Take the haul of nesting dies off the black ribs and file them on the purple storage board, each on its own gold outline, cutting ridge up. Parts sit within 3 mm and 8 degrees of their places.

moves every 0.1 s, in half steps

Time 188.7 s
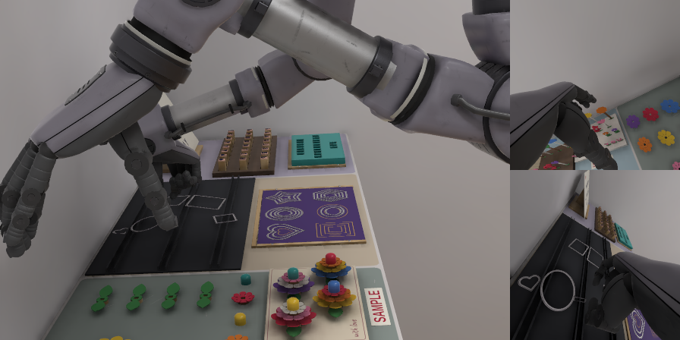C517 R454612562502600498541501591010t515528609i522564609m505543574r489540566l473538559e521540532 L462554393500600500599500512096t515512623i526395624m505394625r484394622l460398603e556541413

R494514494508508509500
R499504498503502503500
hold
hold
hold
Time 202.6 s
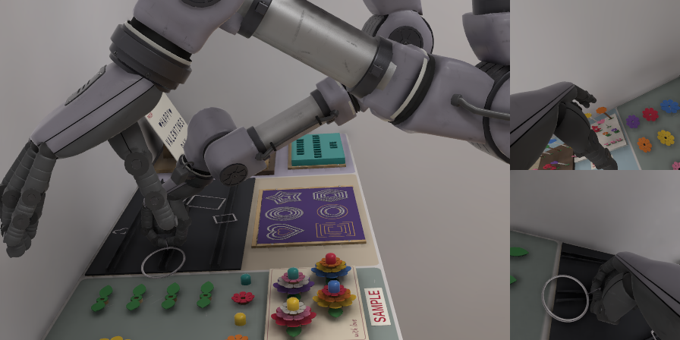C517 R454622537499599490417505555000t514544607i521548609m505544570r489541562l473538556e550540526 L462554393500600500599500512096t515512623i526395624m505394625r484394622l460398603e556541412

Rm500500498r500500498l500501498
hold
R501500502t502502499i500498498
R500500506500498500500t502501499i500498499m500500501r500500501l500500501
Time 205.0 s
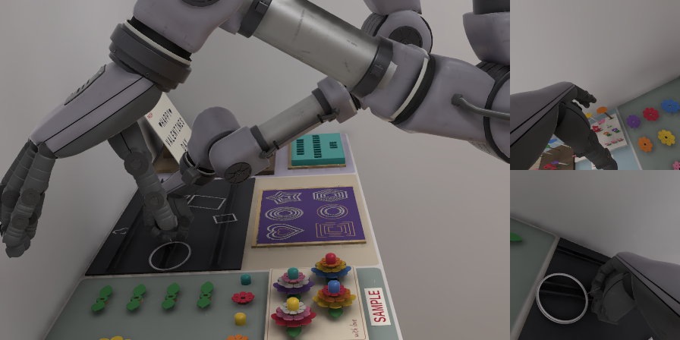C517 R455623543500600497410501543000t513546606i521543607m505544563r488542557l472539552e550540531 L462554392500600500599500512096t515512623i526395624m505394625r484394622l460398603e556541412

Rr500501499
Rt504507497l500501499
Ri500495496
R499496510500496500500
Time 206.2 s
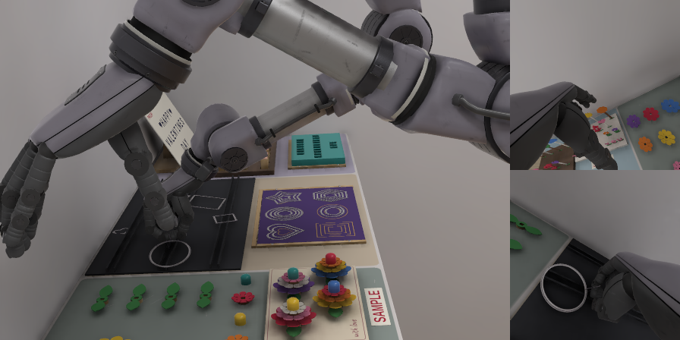C517 R455623543501600497402501521000t513548605i520541606m505545563r488543556l472540551e551539536 L462554392500600500599500512096t515512623i526395624m505394625r484394622l460398603e556541412

hold
hold
hold
hold
hold
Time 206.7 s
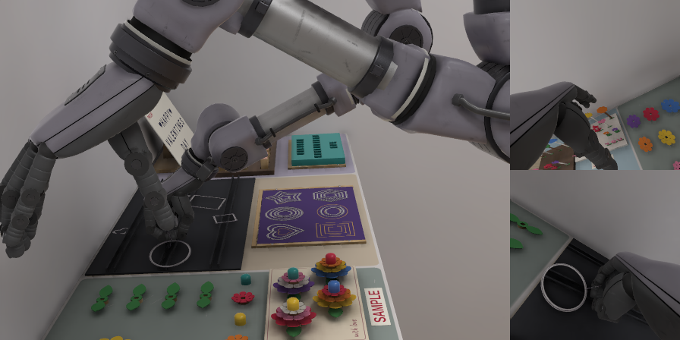C517 R455623543501600497402501520000t513548605i520541605m505545563r488543556l472540551e551539536 L462554392500600500599500512096t515512623i526395624m505394625r484394622l460398603e556541412

hold
hold
hold
hold
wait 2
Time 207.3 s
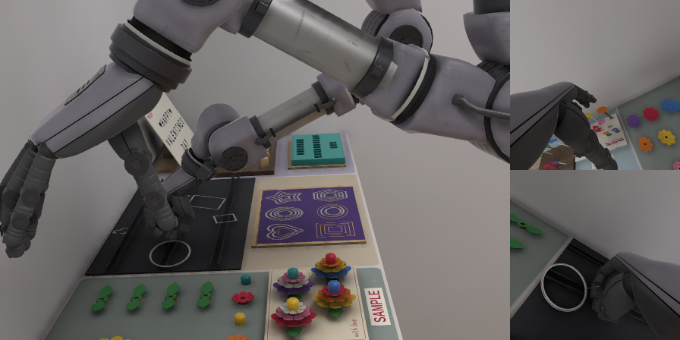C517 R455623543501600497402501520000t513548605i520541605m505545563r488543556l472540551e551539536 L462554392500600500599500512096t515512623i526395624m505394625r484394622l460398603e556541412

hold
hold
hold
hold
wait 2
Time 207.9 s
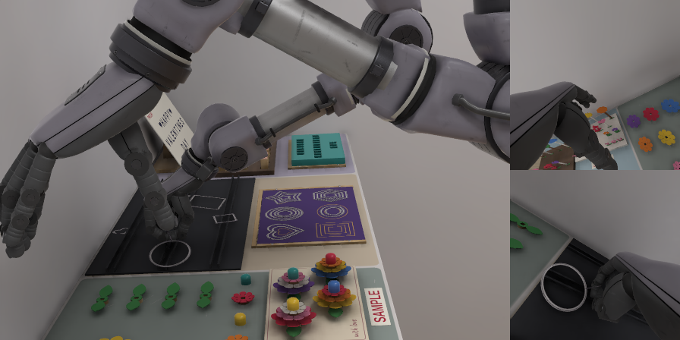C517 R455623543501600497402501520000t513548605i520541605m505545563r488543556l472540551e551539536 L462554392500600500599500512096t515512623i526395624m505394625r484394622l460398603e556541412

Rt504505498
hold
hold
R497498510
R496498505
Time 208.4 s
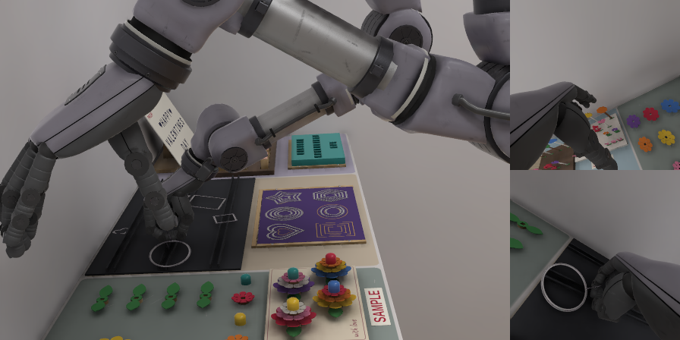C517 R455623543501600497402501520000t513549605i520541605m505545563r488543556l472540551e551539536 L462554392500600500599500512096t515512623i526395624m505394625r484394622l460398603e556541412

R496498501
R497500495t502494503i501509505m500500501r500499501l500499501
R501504490m500499505r500498504l500498504
Rm500499507r500498507l501498505
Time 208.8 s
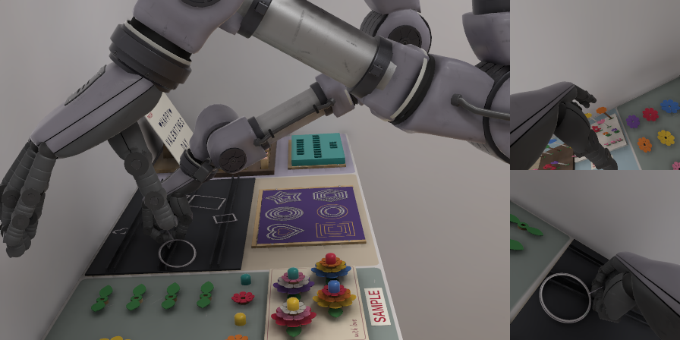C517 R454623543501600497402501520000t512548606i521543606m505544566r488541559l473539554e551540535 L462554393500600500599500512096t515512623i526395624m505394625r484394622l460398603e556541412

R500502500m500499507r500498507l500499505
R499502502m500500505r500499505l500499504
R500500506m500500504
R501498511r500500502l500500502
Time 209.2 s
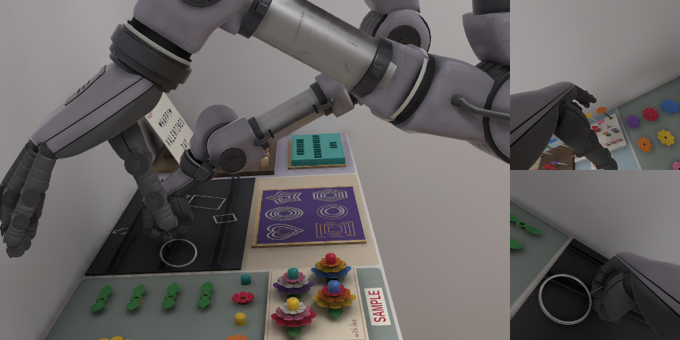C517 R454623544501600497402501520000t512548606i521543606m505543573r489540565l473537558e551540535 L462554393500600500599500512096t515512623i526395624m505394625r484394622l460398603e556541412

R502500515
R501500517
R501500517
R499500516
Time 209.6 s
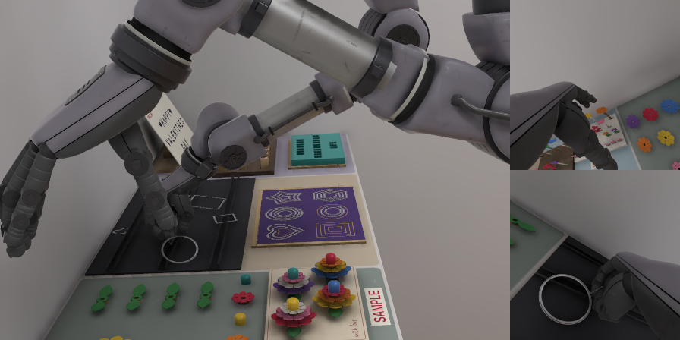C517 R455623547501600497402501520000t512548606i521543606m505543574r489540566l473538559e551539538 L462554393500600500599500512096t515512623i526395624m505394625r484394622l460398603e556541412

R500500513
R501500511
hold
hold
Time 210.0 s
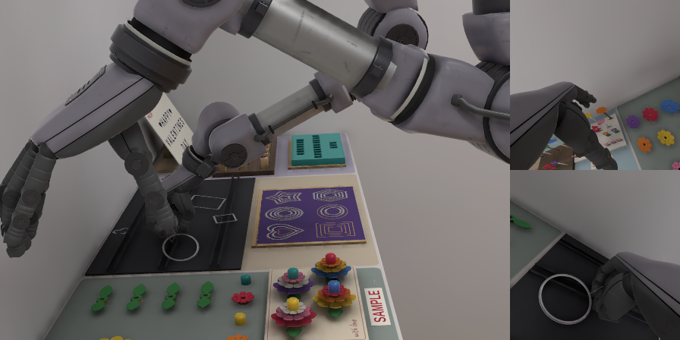C517 R455623549501600497402501520000t512548606i521543606m505543574r489540566l473538559e551539540 L462554393500600500599500512096t515512623i526395624m505394625r484394622l460398603e556541412

hold
hold
hold
hold
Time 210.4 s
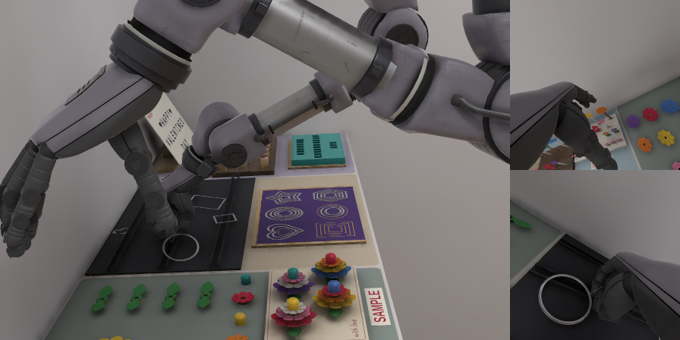C517 R455623549501600497402501520000t512548606i521543606m505543574r489540566l473538559e551539540 L462554393500600500599500512096t515512623i526395624m505394625r484394622l460398603e556541412

hold
R499500498
hold
hold
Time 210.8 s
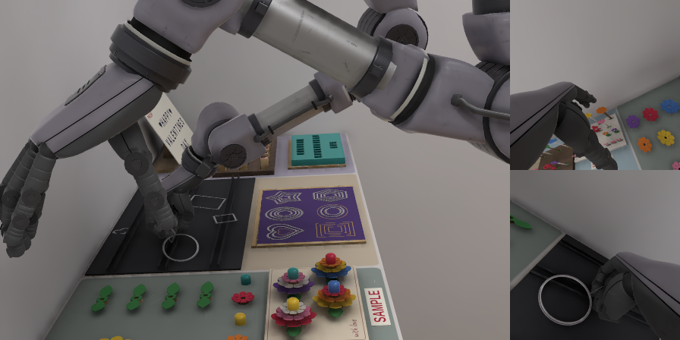C517 R455623549501600497402501520000t512548606i521543606m505543574r489540566l473538559e551539540 L462554393500600500599500512096t515512623i526395624m505394625r484394622l460398603e556541412

hold
hold
R503488497
R504476495498502501500
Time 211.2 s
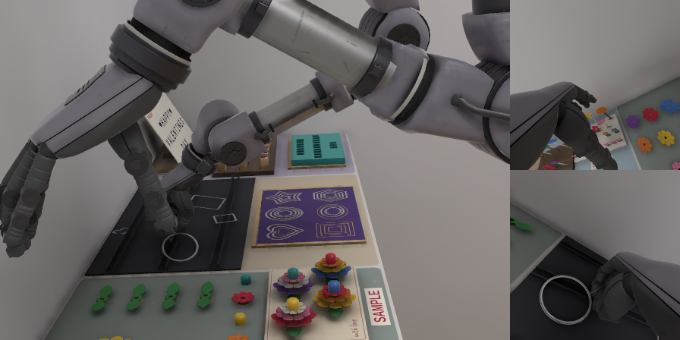C517 R455621548500600496402501520000t512548606i521543606m505543574r489540566l473538559e551539540 L462554393500600500599500512096t515512623i526395624m505394625r484394622l460398603e556541412

R503468490493506502500
R502466488489508501500
R503464484484510499500
R502464480482512499500
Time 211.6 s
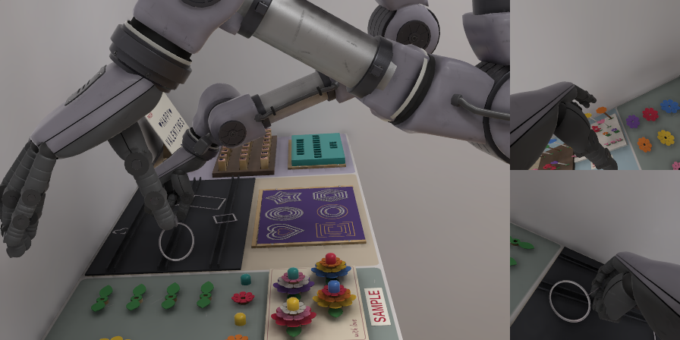C517 R455614545499599487404503527000t512548606i521543606m505543574r489540566l473538559e555538540 L462554393500600500599500512096t515512623i526395624m505394625r484394622l460398603e556541412

R504466474478514497500
R503468470475518499500
R502468467476518497500
R500470465475518494500
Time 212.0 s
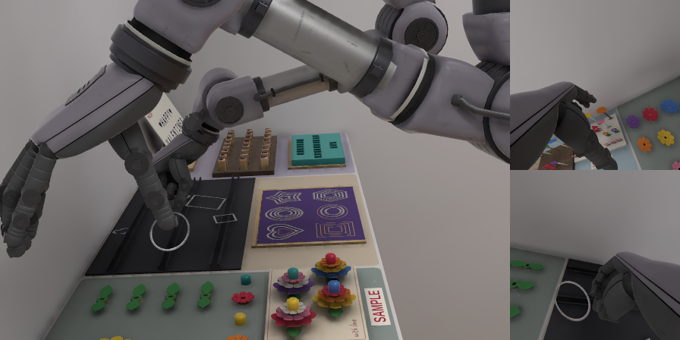C517 R456606537498595469408511538000t512548606i521543606m505543574r489540566l473538559e558537539 L462554393500600500599500512096t515512623i526395624m505394625r484394622l460398603e556541412

R500476465478518495500
R501480463483518495500
R502484461485516493500
R497484463489512495500
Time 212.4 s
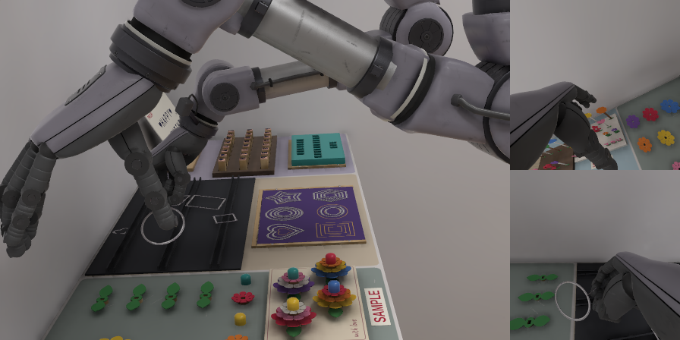C517 R456602528498591458414520548000t512548606i521543606m505543574r489540566l473538559e559538534 L462554393500600500599500512096t515512623i526395624m505394625r484394622l460398603e556541412

R497488468495510496500
R497492468497508495500
R497496470499506496500
R495496475
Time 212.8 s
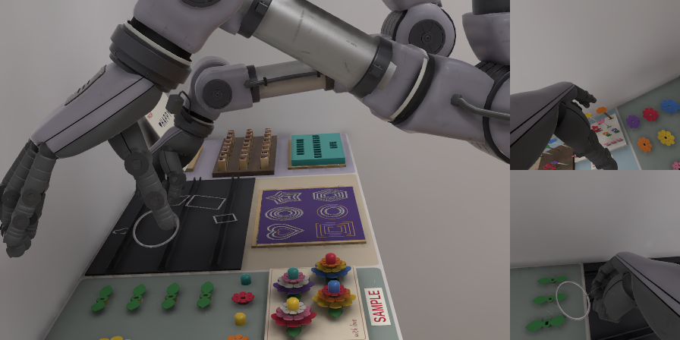C517 R455600522498590456418523552000t512548606i521543606m505543574r489540566l473538559e558538525 L462554393500600500599500512096t515512623i526395624m505394625r484394622l460398603e556541412

R498500480500502500500
R498502485
R499500491
hold
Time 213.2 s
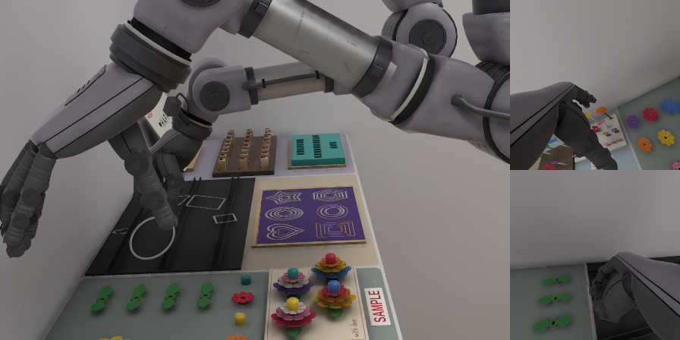C517 R455600519497590456418523553000t512548606i521543606m505543574r489540566l473538559e557538521 L462554393500600500599500512096t515512623i526395624m505394625r484394622l460398603e556541412

R500500500
hold
hold
hold
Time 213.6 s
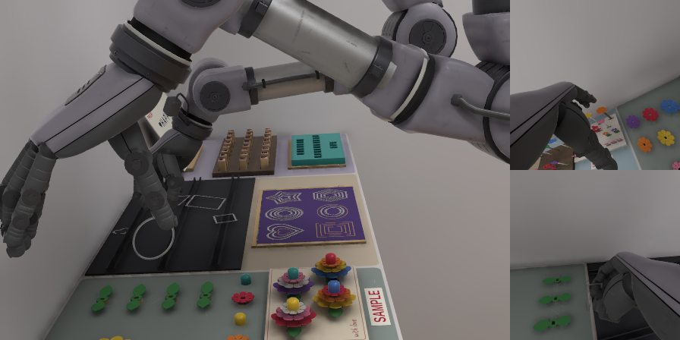C517 R455600519497590456418523553000t512548606i521543606m505543574r489540566l473538559e557538521 L462554393500600500599500512096t515512623i526395624m505394625r484394622l460398603e556541412

hold
hold
hold
hold
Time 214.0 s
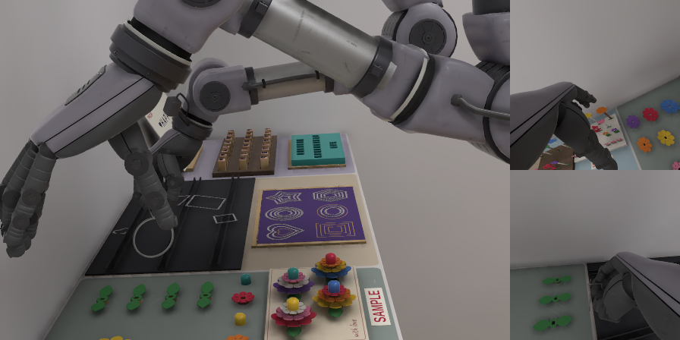C517 R455600519497590456418523553000t512548606i521543606m505543574r489540566l473538559e557538521 L462554393500600500599500512096t515512623i526395624m505394625r484394622l460398603e556541412

hold
Lt505497501i500497499m500499500
Lt534476501i501487494m500492499r500497499
Lt556446489i502478488m500478495r499488496l499496497
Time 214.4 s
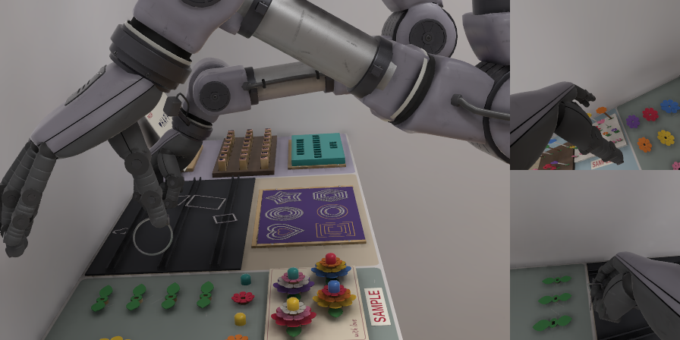C517 R455600519497590456418523553000t512548606i521543606m505543574r489540566l473538559e557538521 L462554393500600500599500512096t539498625i527386621m505388625r484392621l460398603e556541412

Lt551421468i504469477m500466486r498476488l498492495
Lt513414454i503476480m500469484r497473484l497486488
Lt484437463i502487488m500482488l496484485
Rt503494502i501507503 Li501494494m500490491r499488490l498489490
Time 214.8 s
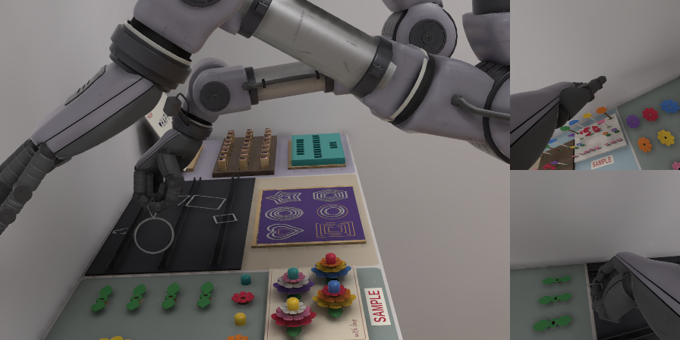C517 R455600519497590456418523553000t512548606i521543606m505543574r489540566l473538559e557538521 L462554393500600500599500512031t566403577i530360601m505353608r481362605l457384593e556541412

Ri501508503 Lt487490496i500501501m500496496
Rt502494502 Lt496506506i497523518m500519512r501506504l500499499
Rt502493502i501508504 Lt494521512i494555528m500568518r504543519l505521513
Ri501508504 Lt484534511i492575519m500597485r508586503l513560511
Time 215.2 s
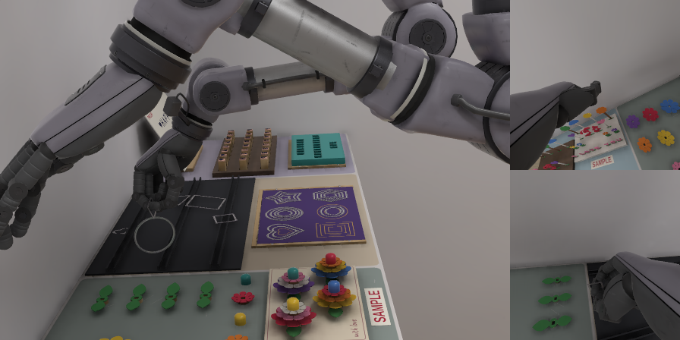C517 R455600519497590456418523553000t512548605i521544605m505543574r489540566l473538559e557538521 L462554393500600500599500512000t555411585i525401626m505401625r483389618l460396600e556541412

Rt502492502i501509504 Lt472543502i494560505m500577457r507586459l515576478
Rt501492503 Lt470538494m500534458r504551451l510553457
Lt481521494l503519463
Ri501510505 Lt491509495i500503499m500502493r500502492
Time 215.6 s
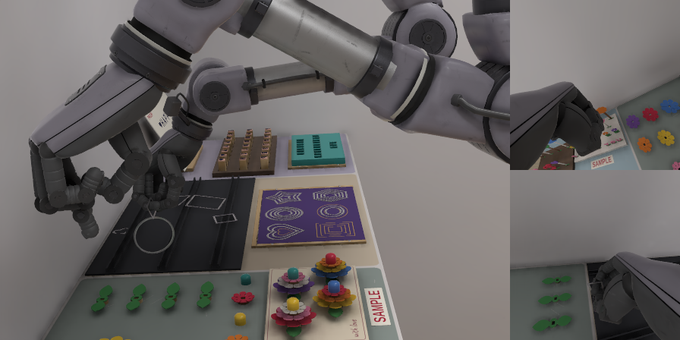C517 R455600519497590456418523553000t511547605i521545605m505543574r489540566l473538559e557538521 L462554393500600500599500512000t524453583i521447626m505456579r489460572l473463562e556541412

Rt501491503 Lt497503498i500502499m500500495r500500494l500500495
Rt500491503 Lt497503498i500505499
Rt500494501i500507503m500500499r500500499l500500499
Rt501500499i500500499m500500497r500500497l500500498
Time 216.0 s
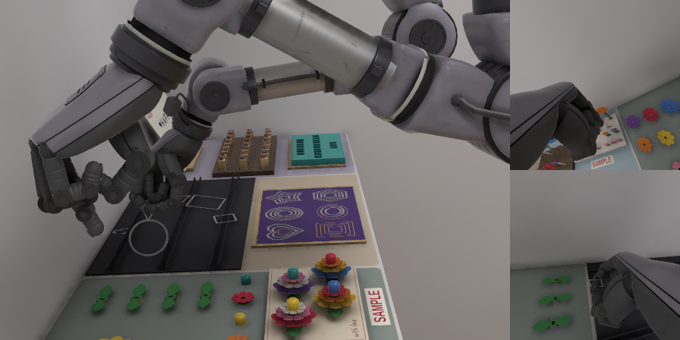C517 R455600519497590456418523553000t511540607i521553609m505543573r489540565l473538559e557538521 L462554393500600500599500512000t521456581i520452624m505456574r489460566l473463559e556541412

Rt502506497i499494497l500500497 Li500502500
Rt503510496i499491496m500500497r500500497 Li500501500
Ri499492496m500500497r500500497l500500498
Rt502502500i500498500m500500497r500500497l500500498 Li500499500
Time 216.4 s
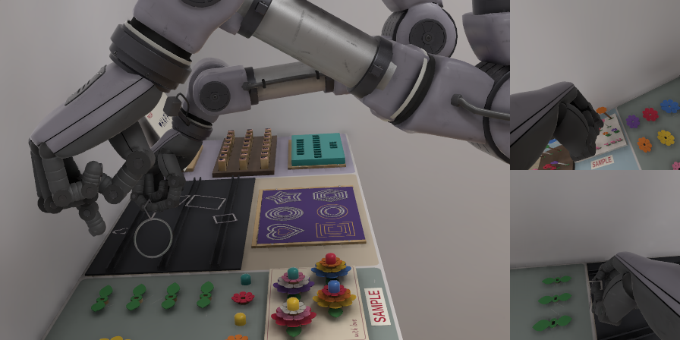C517 R455600519497590456418523553000t512544606i521549607m505544569r489540561l473538556e557538521 L462554393500600500599500512000t521456580i520454624m505456574r489460566l473463559e556541412

Rt501499501i500501501m500500497r500500497l500500498
Rt501499501i500502501m500500497r500501498l500501498
Ri500501500m500501499
Rt501500500r500501501l500501500 Li500498501
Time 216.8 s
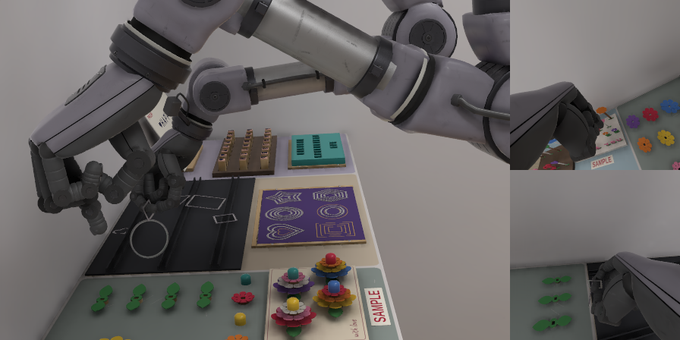C517 R455600519497590456418523553000t512543607i521551609m505544566r488541559l473539554e557538521 L462554393500600500599500512000t521456580i520455624m505456574r489460566l473463559e556541412

Rm500500501
Ri500499500l500500501
Rm500500501
Rt501501500m500500501
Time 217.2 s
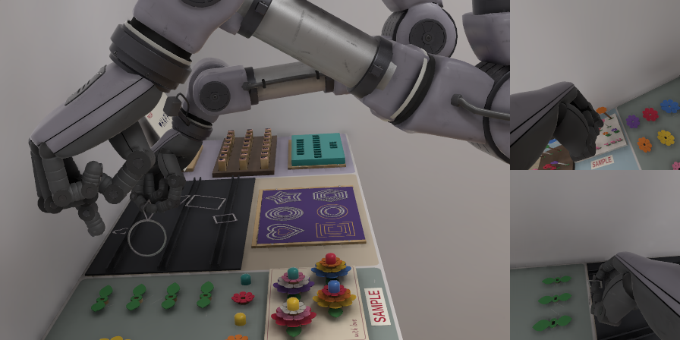C517 R455600519497590456418523553000t512542607i521551609m505544567r488541560l473539554e557538521 L462554393500600500599500512000t521456580i520453625m505456574r489460566l473463559e556541412

hold
hold
hold
Ri500499499
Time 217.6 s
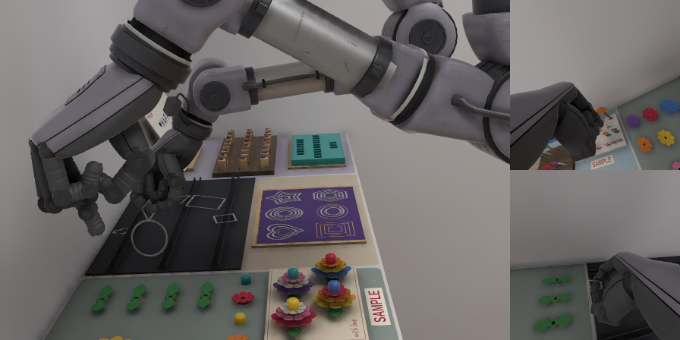C517 R455600519497590456418523553000t512542607i521551609m505544568r488541560l473539555e557538521 L462554393500600500599500512000t521456580i520453625m505456574r489460566l473463559e556541412

hold
hold
hold
hold
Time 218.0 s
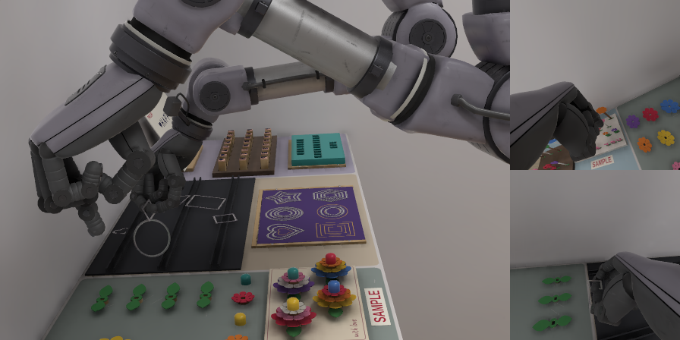C517 R455600519497590456418523553000t512542607i521551609m505544568r488541560l473539555e557538521 L462554393500600500599500512000t521456580i520453625m505456574r489460566l473463559e556541412

hold
hold
hold
hold
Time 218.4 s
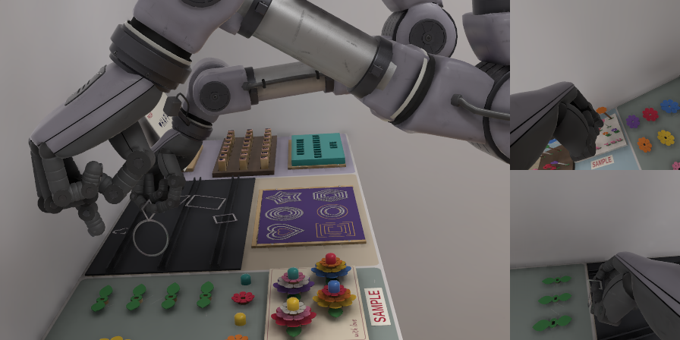C517 R455600519497590456418523553000t512542607i521551609m505544568r488541560l473539555e557538521 L462554393500600500599500512000t521456580i520453625m505456574r489460566l473463559e556541412

hold
Ri500498500
hold
hold
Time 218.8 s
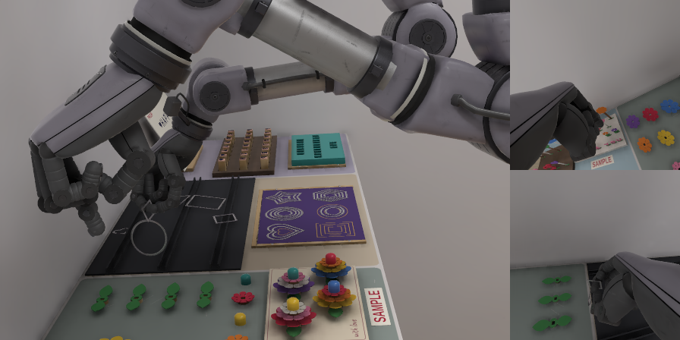C517 R455600519497590456418523553000t512542608i521550609m505544568r488541560l473539555e557538521 L462554393500600500599500512000t521456580i520453625m505456574r489460566l473463559e556541412

Ri500499499
hold
hold
hold
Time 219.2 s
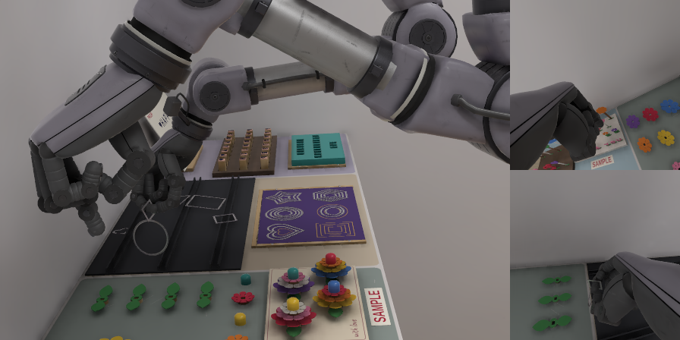C517 R455600519497590456418523553000t512542608i521550609m505544568r488541560l473539555e557538521 L462554393500600500599500512000t521456580i520453625m505456574r489460566l473463559e556541412

hold
hold
hold
Rt502502499
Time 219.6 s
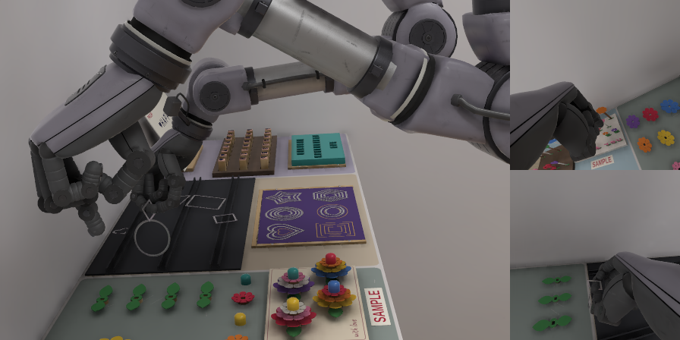C517 R455600519497590456418523553000t512542608i521550609m505544568r488541560l473539555e557538521 L462554393500600500599500512000t521456580i520453625m505456574r489460566l473463559e556541412

hold
Rt501502499
hold
hold
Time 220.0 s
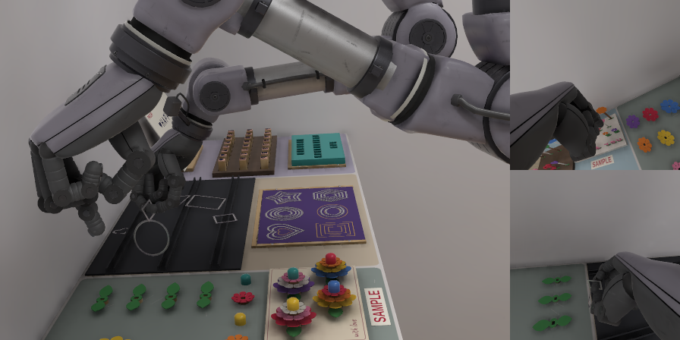C517 R455600519497590456418523553000t513543607i521551609m505544568r488541560l473539555e557538521 L462554393500600500599500512000t521456580i520453625m505456574r489460566l473463559e556541412

hold
hold
hold
hold
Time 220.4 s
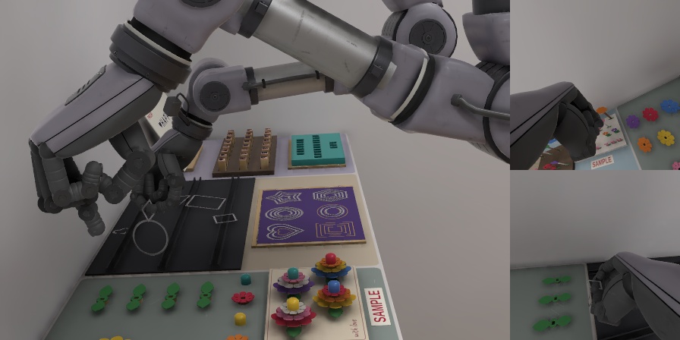C517 R455600519497590456418523553000t513543607i521551609m505544568r488541560l473539555e557538521 L462554393500600500599500512000t521456580i520453625m505456574r489460566l473463559e556541412

hold
hold
Rt501501499
hold
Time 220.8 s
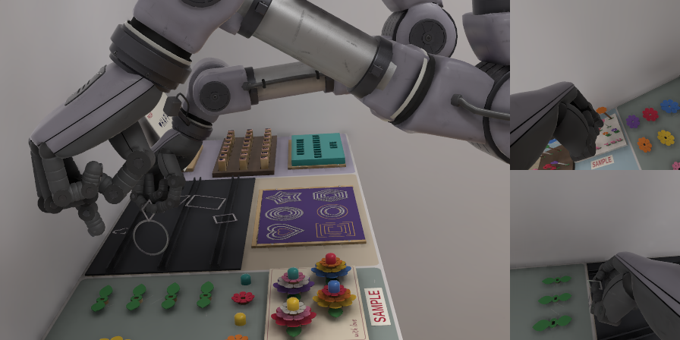C517 R455600519497590456418523553000t513542607i521551609m505544568r488541560l473539555e557538521 L462554393500600500599500512000t521456580i520453625m505456574r489460566l473463559e556541412

hold
hold
Rt501501500
hold
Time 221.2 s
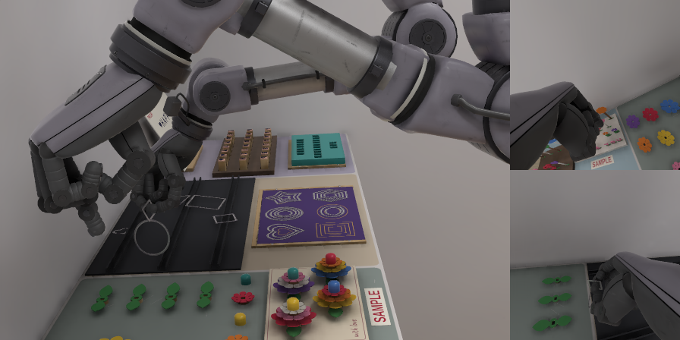C517 R455600519497590456418523553000t513542607i521550609m505544568r488541560l473539555e557538521 L462554393500600500599500512000t521456580i520453625m505456574r489460566l473463559e556541412

hold
hold
hold
hold
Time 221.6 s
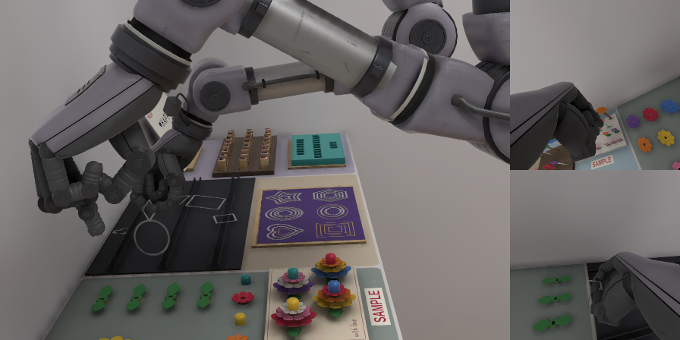C517 R455600519497590456418523553000t513542607i521551609m505544568r488541560l473539555e557538521 L462554393500600500599500512000t521456580i520453625m505456574r489460566l473463559e556541412

hold
hold
hold
hold
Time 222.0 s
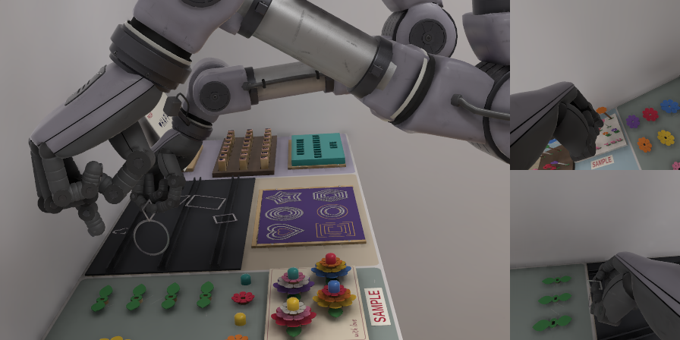C517 R455600519497590456418523553000t513542607i521551609m505544568r488541560l473539555e557538521 L462554393500600500599500512000t521456580i520453625m505456574r489460566l473463559e556541412

hold
hold
hold
hold
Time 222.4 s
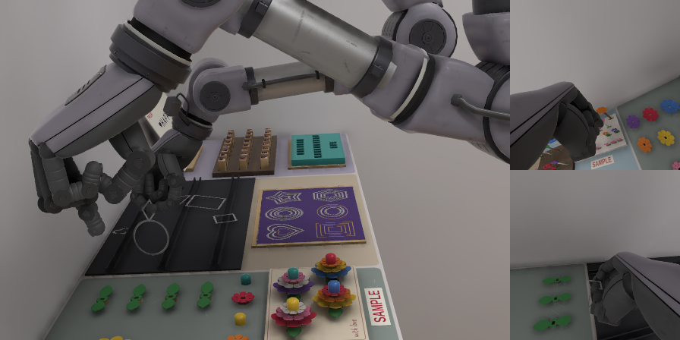C517 R455600519497590456418523553000t513542607i521551609m505544568r488541560l473539555e557538521 L462554393500600500599500512000t521456580i520453625m505456574r489460566l473463559e556541412

hold
hold
hold
hold
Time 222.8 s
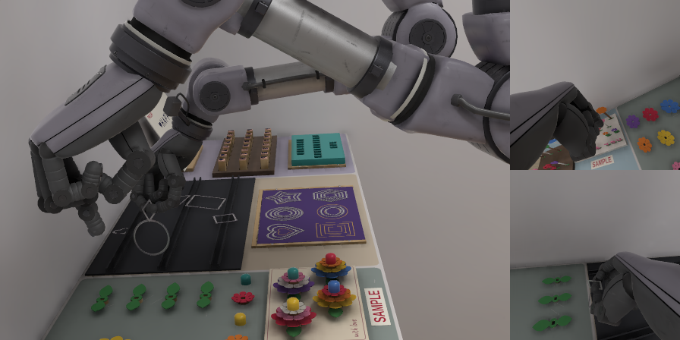C517 R455600519497590456418523553000t513542607i521551609m505544568r488541560l473539555e557538521 L462554393500600500599500512000t521456580i520453625m505456574r489460566l473463559e556541412

hold
hold
hold
hold
